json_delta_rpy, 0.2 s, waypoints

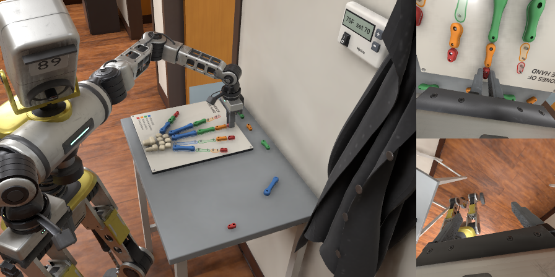R 264 -305 295, 0 0 -100, 0 -100 0, 110. L 321 560 28, 3 2 -100, -65 76 0, 13. Base. Camera 668 -577 910, -28 73 -63, 93 37 1

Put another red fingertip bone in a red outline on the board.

{"right": {"position": {"x": -0.1, "y": 0.3, "z": 0.1}}, "left": {"position": {"x": 0.0, "y": 0.0, "z": -0.9}, "grip": 0.00}}
